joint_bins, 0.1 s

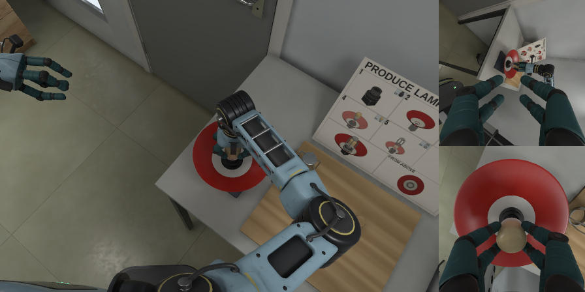R joints 37 54 -55 91 -119 80 -55, 466 -319 141, 0 -1 -100, -8 -100 1, 30, tips 18 -24 131, 19 23 131, -19 21 131, -19 -21 131. L joints 55 33 -49 68 -68 76 -74, 559 80 335, -5 -86 -51, -1 -51 86, 26, tips 18 21 131, 19 -21 131, -19 -21 131, -19 21 131. Torso joints 889. Base. Camera 113 -276 981, 40 -1 -92, -3 -100 -1

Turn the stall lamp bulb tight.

128 128 128 128 128 128 131 31 128 128 128 128 128 128 128 128 128 128 128 128 128 128 128 128 128 128 128 58 128 128 128 128 128 128 128 128 128 128 128 128 128 128 128 128
